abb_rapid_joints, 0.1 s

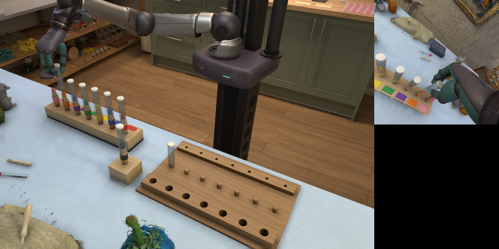R joints 69 94 119 73 -97 78 -9, 612 -296 204, 2 0 -100, 99 16 2, 12, tips 15 32 124, 24 59 126, 6 60 125, -10 42 56, -22 42 51. Torso joints 765. Base. Camera 1062 639 666, -63 -52 -58, -64 77 1
MoveAbsJ [69.4,94.2,119.0,73.3,-97.3,78.3,-8.9], vmax, fine, tool0;
g_MoveTo 12.1;
Set_thumb [15.1,32.3,124.1];
Set_index [24.0,59.0,125.6];
Set_middle [6.4,59.7,125.4];
Set_ring [-10.4,42.0,56.1];
Set_little [-21.8,41.5,51.0];
Set_torso [765.0];
Set_base [0.0,0.0,0.0];

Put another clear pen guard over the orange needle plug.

MoveAbsJ [70.1,96.0,117.8,74.4,-98.2,76.8,-9.1], vmax, fine, tool0;
g_MoveTo 0.0;
Set_thumb [16.7,50.9,117.4];
Set_index [21.8,49.1,122.3];
Set_middle [5.9,50.2,121.4];
Set_ring [-10.1,41.8,56.2];
Set_little [-21.4,41.5,50.9];
Set_torso [763.6];
Set_base [0.1,0.2,0.0];
